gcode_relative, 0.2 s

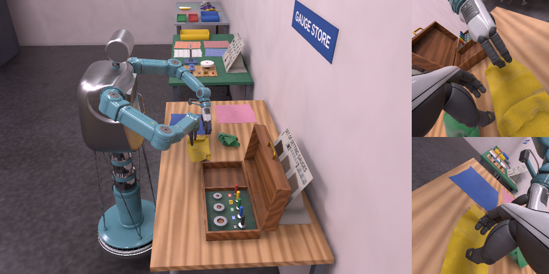R 427 -51 87, 0 0 -100, 17 99 0, 42, tips 15 18 124, 24 75 125, 6 76 126. L 509 52 92, -1 0 -100, -25 97 0, 42, tips 15 -18 125, 24 -75 126, 6 -75 126. Base. Camera 401 -1681 1143, 5 84 -53, 100 -6 0

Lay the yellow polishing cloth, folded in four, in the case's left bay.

T1 G91 G1 X-0.8 Y22.8 Z-16.8 A-0.3 B-0.1 C2.7 S41.8
T2 G91 G1 X2.0 Y-28.3 Z-12.8 A0.1 B-0.3 C-5.9 S41.6
